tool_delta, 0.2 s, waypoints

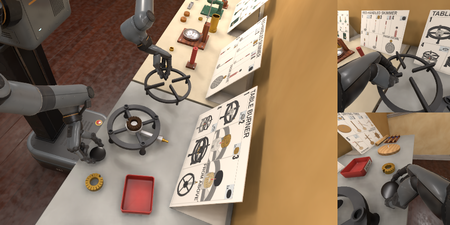R -181 776 382, 66 73 -16, -33 9 -94, 34, tips 17 11 124, 26 78 125, 6 45 64, -14 42 56. L 58 654 699, 19 85 -50, -90 -6 -44, 0, tips 17 -38 123, 24 -56 125, 6 -54 125, -14 -43 55. Camera 1571, 10 79 61, 99 -12 0

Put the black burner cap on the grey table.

R500500499500500500486t501504500i500495500m500500500r500500500 L501501498500501500499t507467483i498521491m500512494r500500501
